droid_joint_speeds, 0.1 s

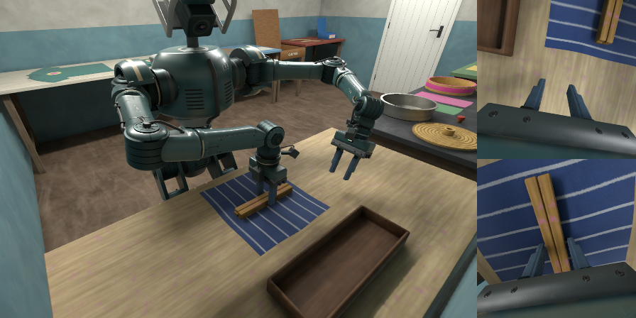R joints 86 16 -97 98 -95 82 -6, 406 2 28, 0 1 -100, 100 -1 0, 41. L joints 91 53 -98 90 -73 72 -57, 500 227 71, -1 -34 -94, -100 2 0, 41. Torso joints 366. Base. Camera 832 -419 525, -68 51 -52, 60 80 -1

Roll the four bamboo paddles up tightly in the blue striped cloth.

[0.05, 0.37, 0.20, -0.01, 0.12, -0.12, -0.41, 0.63, 0.03, -0.40, -0.07, -0.03, -0.05, -0.15, 0.36, 0.63, -0.029, 0.000, 0.000, 0.00]
